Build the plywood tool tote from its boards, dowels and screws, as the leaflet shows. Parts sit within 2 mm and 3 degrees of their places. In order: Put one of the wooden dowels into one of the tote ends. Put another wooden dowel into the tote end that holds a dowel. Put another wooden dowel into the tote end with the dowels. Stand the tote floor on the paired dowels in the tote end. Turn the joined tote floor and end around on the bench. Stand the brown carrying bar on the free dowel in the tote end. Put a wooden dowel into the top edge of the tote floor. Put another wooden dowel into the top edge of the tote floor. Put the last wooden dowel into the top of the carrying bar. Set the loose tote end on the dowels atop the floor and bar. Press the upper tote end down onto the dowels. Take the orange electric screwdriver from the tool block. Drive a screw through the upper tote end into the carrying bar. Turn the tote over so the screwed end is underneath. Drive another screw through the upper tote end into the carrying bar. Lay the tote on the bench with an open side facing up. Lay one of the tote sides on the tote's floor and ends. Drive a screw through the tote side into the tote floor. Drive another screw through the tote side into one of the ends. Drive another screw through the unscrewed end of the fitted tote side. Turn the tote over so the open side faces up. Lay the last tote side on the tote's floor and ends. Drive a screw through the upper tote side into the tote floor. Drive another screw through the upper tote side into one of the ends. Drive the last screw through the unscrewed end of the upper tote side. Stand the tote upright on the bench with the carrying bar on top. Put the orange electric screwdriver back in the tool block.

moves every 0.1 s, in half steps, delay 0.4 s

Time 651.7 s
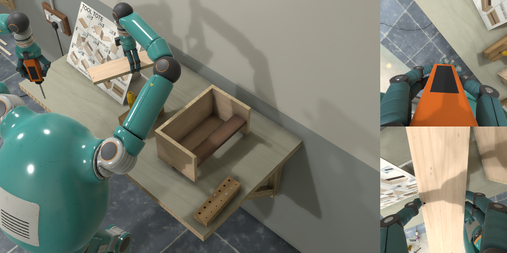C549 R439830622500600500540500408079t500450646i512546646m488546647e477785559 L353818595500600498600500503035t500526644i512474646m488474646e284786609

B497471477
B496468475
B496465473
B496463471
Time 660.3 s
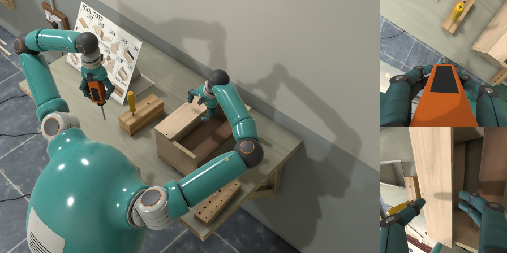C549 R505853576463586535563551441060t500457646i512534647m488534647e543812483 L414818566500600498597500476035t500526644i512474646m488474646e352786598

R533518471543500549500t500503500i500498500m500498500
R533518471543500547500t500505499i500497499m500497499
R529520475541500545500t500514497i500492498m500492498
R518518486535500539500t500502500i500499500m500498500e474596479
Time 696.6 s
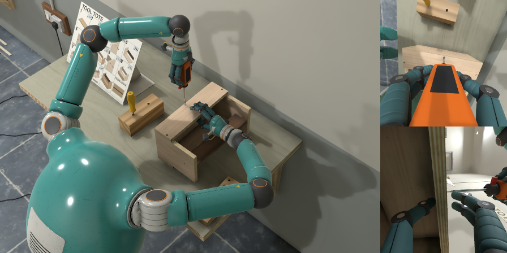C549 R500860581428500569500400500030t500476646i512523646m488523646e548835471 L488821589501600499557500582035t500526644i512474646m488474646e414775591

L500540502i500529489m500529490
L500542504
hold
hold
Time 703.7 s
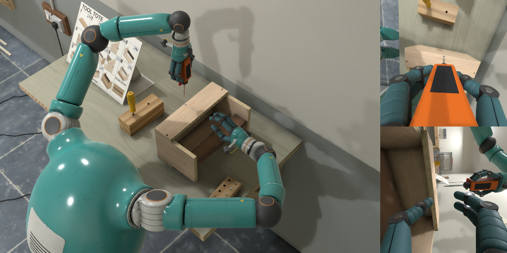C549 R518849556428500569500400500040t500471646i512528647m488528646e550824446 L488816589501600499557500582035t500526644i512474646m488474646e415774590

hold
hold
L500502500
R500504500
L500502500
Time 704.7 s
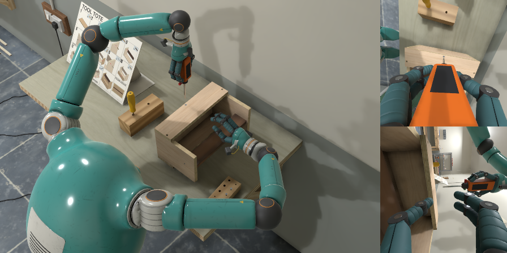C549 R519848555428500569500400500040t500471646i512528647m488528646e550824446 L488817589501600499557500582035t500526644i512474646m488474646e415774590

B498500473
B498500458
B497499446
B496499437
B496499431
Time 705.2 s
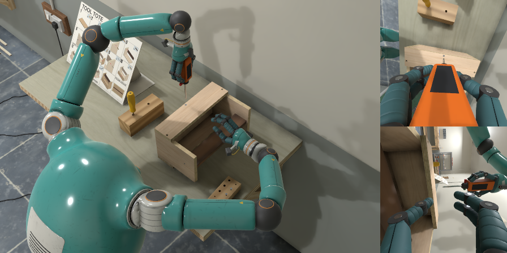C549 R520849552429500571500400500040t500471646i512528647m488528646e548824440 L491817588501600499559500581035t500527644i512474646m488474646e419774590

B496500427
B495500427
B495500429
B496499435
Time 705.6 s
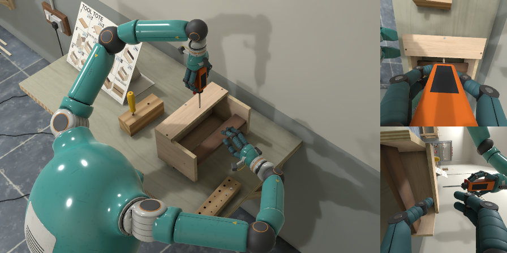C549 R530849532442500582500400500040t500471646i512528647m488528646e538824415 L507817572500600499571500570035t500526644i512474646m488474646e438774586

B497499443
B498500454
B498500468
B499500482
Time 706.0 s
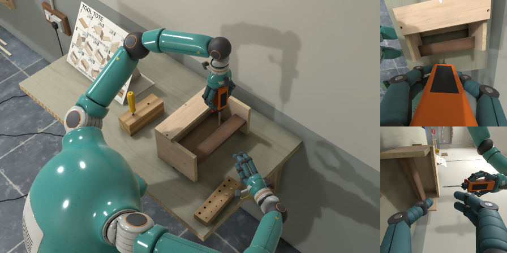C549 R537849505461500592500400500040t500471646i512528647m488528646e520824389 L523817548500600499585500553035t500526644i512474646m488474646e458774577

hold
hold
hold
hold
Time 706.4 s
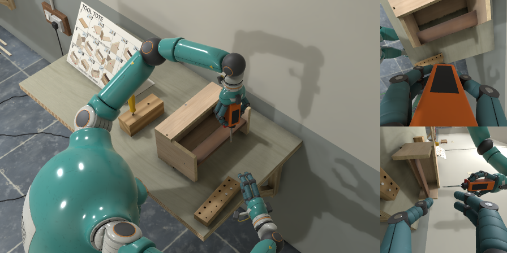C549 R539849488473500596500400500040t500471646i512528647m488528646e509824378 L530817533500600499591500542035t500526644i512474646m488474646e468774571

hold
L500508492500498500500
L502524484500496500500
L501548470500492500500
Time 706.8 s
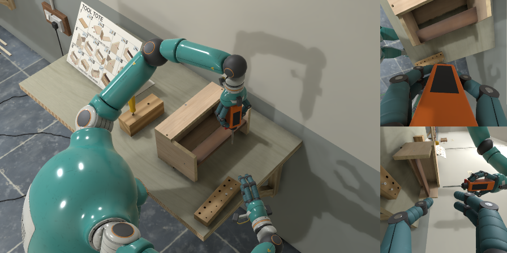C549 R539849488473500596501400500040t500471646i512528647m488528646e510824378 L530817533500600499591500542035t500526644i512474646m488474646e468774571

L501568456500486500500
L503586444500482500500
L503596440498482500500
L503592450498486500500
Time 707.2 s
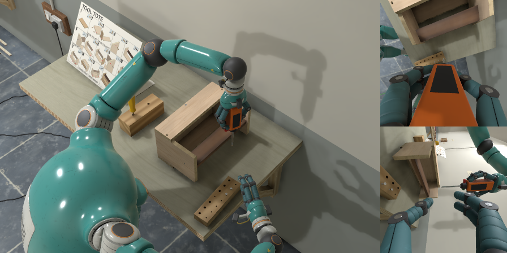C549 R539849488473500596500400500040t500471646i512528647m488528646e510824378 L531821530500600499590500544035t500526644i512474646m488474646e469776571

L501580464500490500500
L500562478500494498500
L500546490e508510498
L500528498e504506500
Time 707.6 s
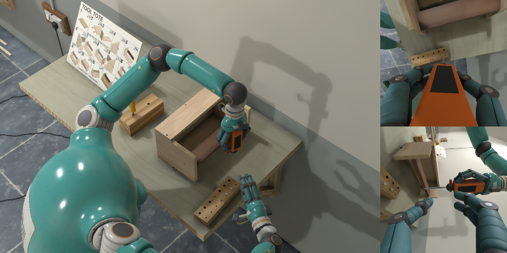C549 R539849488473500596501400500040t500471646i512528647m488528646e510824378 L531840519500600499584501554035t500526644i512474646m488474646e475781568

L500514500e504504498
L500506500
L500498500
hold
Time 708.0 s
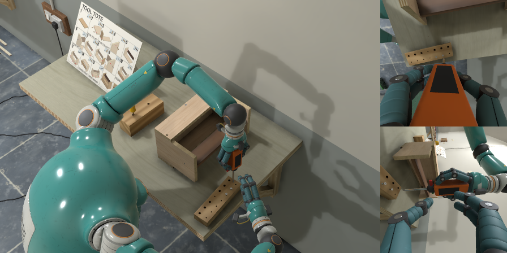C549 R539848488473500596500400500040t500471646i512528647m488528646e510824378 L531853515501600499582500558035t500526644i512474646m488474646e477784567

hold
hold
Lm500530489
hold
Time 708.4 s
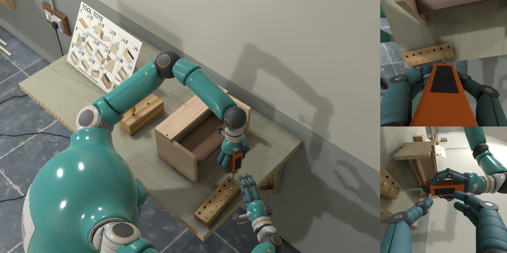C549 R539849488473500596500400500040t500471646i512528647m488528646e510824378 L531854515501600499582500558035t500526644i512474646m488474646e477784567

L500496500
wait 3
L498502500
L496510500
L494516502
L492518502
L494514500
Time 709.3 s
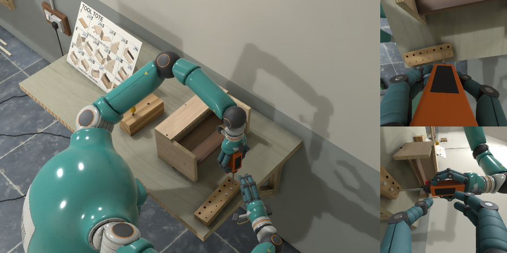C549 R539849488473500596501400500040t500471646i512528647m488528646e510824378 L531854515501600499582500557035t500527644i512474646m488474646e477784567

L496510500
L500506500
L500506500
L500506500
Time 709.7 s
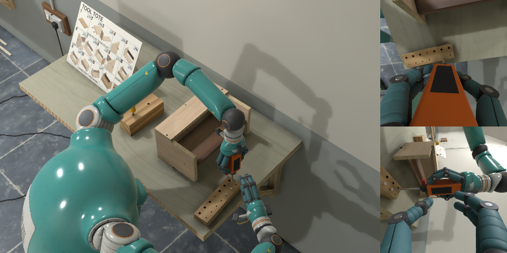C549 R539849488473500596501400500040t500471646i512528647m488528646e510824378 L530858515501600499582500557035t500527644i512474646m488474646e477785568

L500506500
L500504500
L500506500
hold
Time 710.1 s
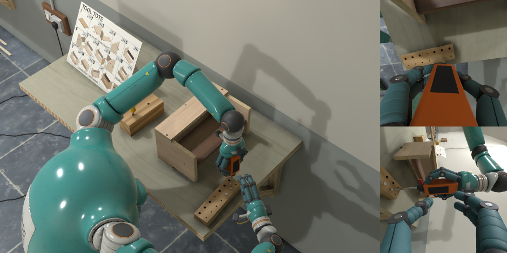C549 R539849488473500596500400500040t500471646i512528647m488528646e510824378 L529860515501600499582500557035t500527644i512474646m488474646e478786568

hold
hold
L500502500
hold
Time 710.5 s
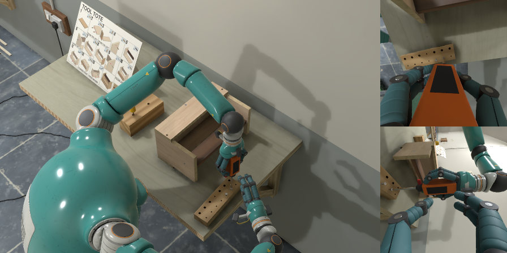C549 R539849488473500596500400500040t500471646i512528647m488528646e510824378 L530860515501600499582500557035t500526644i512474646m488474646e478786568

hold
hold
hold
L500502500
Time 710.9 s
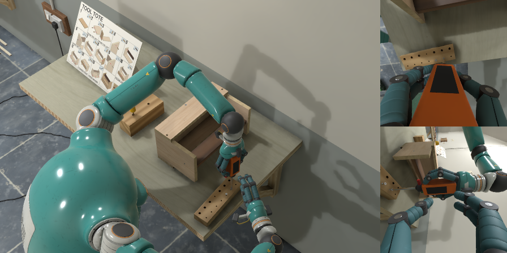C549 R539849488473500596501400500040t500471646i512528647m488528646e510824378 L530861515501600499582500557035t500527644i512474646m488474646e478787568

hold
L500504500
hold
hold
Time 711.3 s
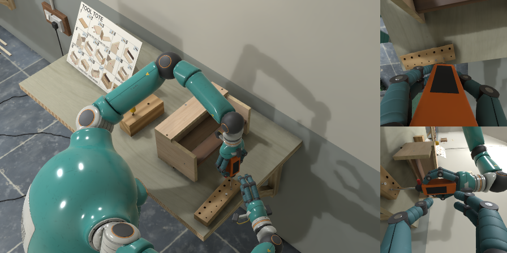C549 R539849488473500596500400500040t500471646i512528647m488528646e510824378 L529861515501600499582500557035t500527644i512474646m488474646e478787568

L500500500
L500494500
L500482500
L500470500
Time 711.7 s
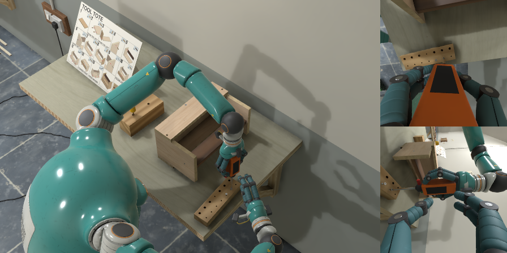C549 R539849488473500596500400500040t500471646i512528647m488528646e510824378 L530861515501600499582500557035t500526644i512474646m488474646e478787568

L498460500
L498454500
L492446504500502500500
L484438510500508500500
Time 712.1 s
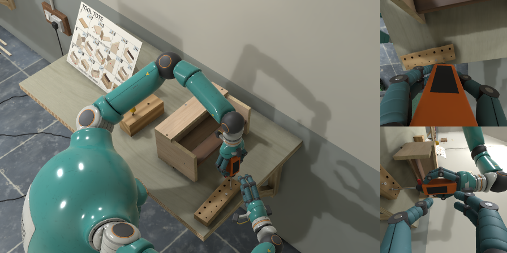C549 R539849488473500596501400500040t500471646i512528647m488528646e510824378 L530859515501600499582500557035t500527644i512474646m488474646e477785568

L470424519500514500500
L459414525500520502500
L451404531500526500500
L447402535500528500500e449464531
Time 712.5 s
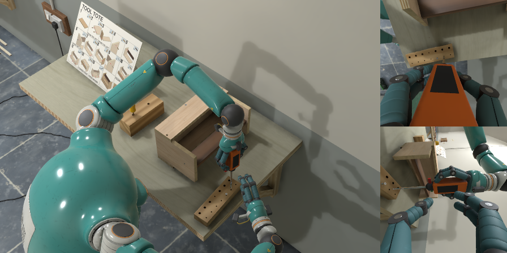C549 R539849488473500596500400500040t500471646i512528647m488528646e510824378 L528848516501600499583500556035t500527644i512474646m488474646e474781569

L441400539500530500500e445466531
L435404539500532502500e447474531
L431414543500536502500e447482535
L425420548502540500500
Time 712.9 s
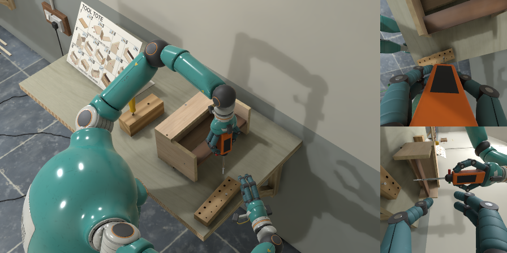C549 R539849488473500596501400500040t500471646i512528647m488528646e510824378 L520830521501600499591500542035t500527644i512474646m488474646e465774576

L419436554502542500500
L413452558500544502500
L409474560500546502500
L409492558500548502500
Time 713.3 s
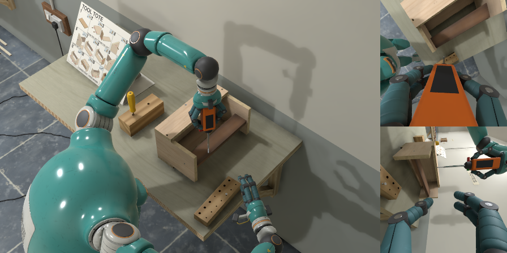C549 R539849488473500596500400500040t500471646i512528647m488528646e510824378 L506810531500600498598500518035t500527644i512474646m488474646e452770584

L419512552502542502500
L433528543502536502500
L453536531500526502500e453528535
L474538519500514502500
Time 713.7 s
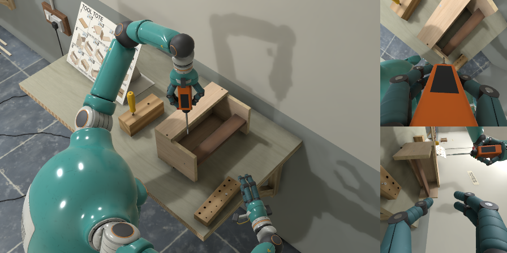C549 R539849488473500596501400500040t500471646i512528647m488528646e510824378 L487801543500600498599500484035t500527644i512474646m488474646e439774596

L488534506
L498530502
L502520500500500500500
L500512500
